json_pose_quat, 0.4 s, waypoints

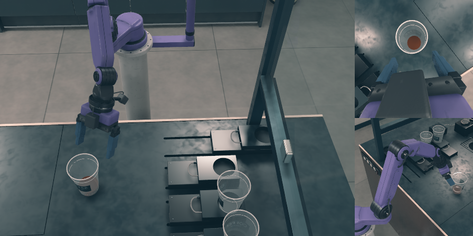R 548 -85 1040, 40 -23 -89, -50 -87 0, 94. Camera 1213 103 1942, -64 4 -76, 5 100 1
{"arm": {"position": [0.548, -0.085, 1.040], "rotation": [0.060, 0.939, -0.250, 0.226], "gripper": 0.094}}

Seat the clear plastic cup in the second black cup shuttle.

{"arm": {"position": [0.594, -0.114, 0.969]}}
